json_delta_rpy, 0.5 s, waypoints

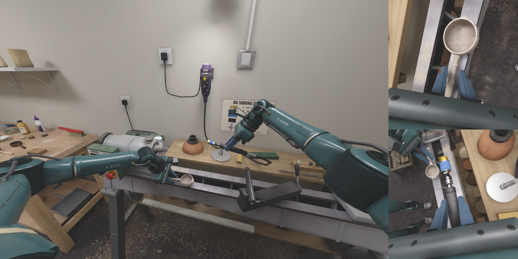R 625 40 194, -2 52 -85, 100 2 -1, 20. L 528 273 22, 41 -27 -87, -91 -10 -40, 23. Base. Head 18 26. Camera 116 29 511, 86 28 -43, 31 -95 0

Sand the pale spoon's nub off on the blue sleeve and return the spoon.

{"right": {"position": {"x": 0.2, "y": -0.3, "z": -0.3}, "grip": 0.00}, "left": {"rotation": {"roll": 0.0, "pitch": -0.1, "yaw": 0.0}, "grip": 0.00}, "base": {"forward": 0.2, "left": -0.1, "turn_left": 0.0}}
